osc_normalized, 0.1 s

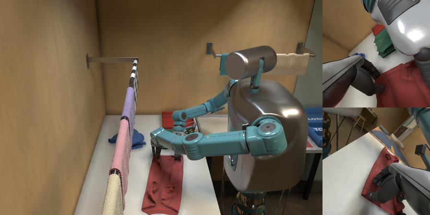R 364 -188 25, 0 0 -100, 20 98 0, 25, tips 15 27 125, 21 67 125, 4 67 126. L 485 -200 25, 0 -1 -100, -24 97 -1, 26, tips 15 -27 125, 21 -67 126, 4 -67 125. Base. Camera 478 1131 986, -1 -89 -45, -100 1 0

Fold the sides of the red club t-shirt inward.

[0.000, -0.001, -0.015, 0.000, 0.000, 0.000, 0.47, 0.000, 0.000, 0.000, 0.000, 0.000, 0.000, 0.000, 0.000, 0.000, 0.002, 0.002, -0.016, 0.000, 0.000, 0.000, 0.46, 0.000, 0.000, 0.000, 0.000, 0.000, 0.000, 0.000, 0.000, 0.000, 0.000, 0.000, 0.000]
